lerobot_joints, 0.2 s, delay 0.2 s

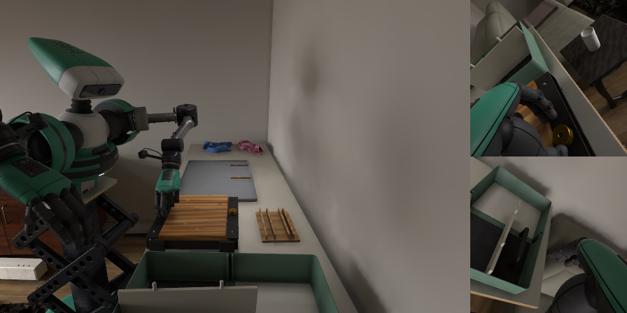R joints 17 65 44 105 71 -106 -2, 399 -522 299, 0 0 -100, 100 -2 0, 96, tips 15 -12 123, 21 106 124, 4 106 125, -13 107 122, -28 104 102. L joints 104 28 -100 114 86 -45 6, 388 -91 109, 0 0 -100, -17 99 0, 36, tips 17 -18 125, 24 -69 125, 8 -70 125, -10 -40 66, -21 -38 59. Torso joints 205. Base. Camera 767 -884 566, -17 94 -30, 98 18 0
{"right_j1.pos": 16.9, "right_j2.pos": 64.8, "right_j3.pos": 44.1, "right_j4.pos": 105.4, "right_j5.pos": 70.9, "right_j6.pos": -106.3, "right_j7.pos": -2.1, "right_grip.pos": 100, "right_thumb_x.pos": 15.0, "right_thumb_y.pos": -12.1, "right_thumb_z.pos": 123.0, "right_index_x.pos": 21.1, "right_index_y.pos": 105.7, "right_index_z.pos": 124.2, "right_middle_x.pos": 4.0, "right_middle_y.pos": 106.3, "right_middle_z.pos": 125.3, "right_ring_x.pos": -12.5, "right_ring_y.pos": 106.7, "right_ring_z.pos": 121.6, "right_little_x.pos": -28.1, "right_little_y.pos": 104.4, "right_little_z.pos": 102.2, "left_j1.pos": 103.8, "left_j2.pos": 28.2, "left_j3.pos": -99.9, "left_j4.pos": 113.6, "left_j5.pos": 86.0, "left_j6.pos": -44.6, "left_j7.pos": 6.5, "left_grip.pos": 38, "left_thumb_x.pos": 17.3, "left_thumb_y.pos": -18.0, "left_thumb_z.pos": 125.1, "left_index_x.pos": 23.6, "left_index_y.pos": -68.7, "left_index_z.pos": 124.9, "left_middle_x.pos": 7.5, "left_middle_y.pos": -69.5, "left_middle_z.pos": 125.3, "left_ring_x.pos": -9.8, "left_ring_y.pos": -40.3, "left_ring_z.pos": 65.8, "left_little_x.pos": -21.4, "left_little_y.pos": -38.5, "left_little_z.pos": 59.0, "t1.pos": 205.2, "forward.pos": 0.0, "left.pos": 0.0, "turn_left.pos": 0.0}

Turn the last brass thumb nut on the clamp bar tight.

{"right_j1.pos": 17.0, "right_j2.pos": 64.9, "right_j3.pos": 44.1, "right_j4.pos": 105.5, "right_j5.pos": 70.9, "right_j6.pos": -106.4, "right_j7.pos": -2.0, "right_grip.pos": 100, "right_thumb_x.pos": 14.9, "right_thumb_y.pos": -12.0, "right_thumb_z.pos": 123.1, "right_index_x.pos": 21.1, "right_index_y.pos": 105.6, "right_index_z.pos": 124.3, "right_middle_x.pos": 3.9, "right_middle_y.pos": 106.3, "right_middle_z.pos": 125.3, "right_ring_x.pos": -12.6, "right_ring_y.pos": 106.7, "right_ring_z.pos": 121.6, "right_little_x.pos": -28.2, "right_little_y.pos": 104.3, "right_little_z.pos": 102.2, "left_j1.pos": 104.0, "left_j2.pos": 33.7, "left_j3.pos": -100.1, "left_j4.pos": 119.1, "left_j5.pos": 84.3, "left_j6.pos": -44.6, "left_j7.pos": 7.0, "left_grip.pos": 29, "left_thumb_x.pos": 14.4, "left_thumb_y.pos": -24.5, "left_thumb_z.pos": 124.2, "left_index_x.pos": 23.6, "left_index_y.pos": -68.5, "left_index_z.pos": 124.9, "left_middle_x.pos": 5.6, "left_middle_y.pos": -66.5, "left_middle_z.pos": 124.4, "left_ring_x.pos": -9.8, "left_ring_y.pos": -40.3, "left_ring_z.pos": 65.8, "left_little_x.pos": -21.1, "left_little_y.pos": -38.5, "left_little_z.pos": 59.1, "t1.pos": 204.7, "forward.pos": 0.4, "left.pos": -0.5, "turn_left.pos": 0.0}
